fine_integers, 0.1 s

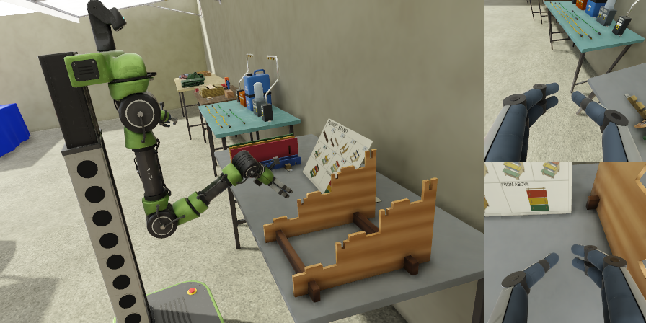R 552 -218 111, 68 -17 -71, -19 -98 5, 19, tips 0 -18 145, 12 17 147, -12 17 147. L 282 645 273, 44 70 -57, 85 -53 0, 19, tips 0 18 146, 12 -18 146, -12 -17 147. Base. Camera 22 -1285 692, 30 89 -35, 92 -36 -12
55204,-21784,11112,27919,-2331,11286,1860,0,-1831,14539,1151,1749,14679,-1152,1728,14652,28175,64485,27343,-21412,-11821,-11182,1857,0,1813,14564,1151,-1758,14622,-1152,-1749,14694,0,0,0

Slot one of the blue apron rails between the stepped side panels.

55227,-21662,11135,27895,-2324,11277,1856,0,-1838,14536,1152,1676,14677,-1151,1653,14647,28181,64677,27205,-21429,-11835,-11176,1849,0,1807,14567,1152,-1767,14617,-1151,-1739,14699,649,4556,8
